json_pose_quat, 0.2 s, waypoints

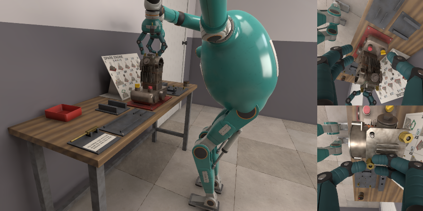R 412 86 977, 0 0 -100, 100 10 0, 11, tips 0 -15 130, 12 11 129, -12 15 131. L 327 326 1003, 11 -24 -97, 91 42 0, 63, tips 0 41 145, 12 -39 147, -12 -39 147. Base. Camera -89 1158 1063, 38 -86 -33, -91 -42 4
{"right": {"position": [0.412, 0.086, 0.977], "rotation": [0.000, -0.672, -0.741, 0.000], "gripper": 0.011, "thumb": [0.000, -0.015, 0.130], "index": [0.012, 0.011, 0.129], "middle": [-0.012, 0.015, 0.131]}, "left": {"position": [0.327, 0.326, 1.003], "rotation": [0.112, 0.534, 0.835, -0.069], "gripper": 0.063, "thumb": [0.000, 0.041, 0.145], "index": [0.012, -0.039, 0.147], "middle": [-0.012, -0.039, 0.147]}, "base": [0.000, 0.000, 0.000]}

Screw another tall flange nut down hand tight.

{"right": {"position": [0.409, 0.084, 0.976], "rotation": [0.001, -0.455, -0.891, 0.000], "thumb": [0.000, -0.015, 0.129], "index": [0.012, 0.013, 0.130], "middle": [-0.012, 0.014, 0.131]}, "left": {"rotation": [0.112, 0.534, 0.835, -0.070], "index": [0.012, -0.040, 0.147]}}
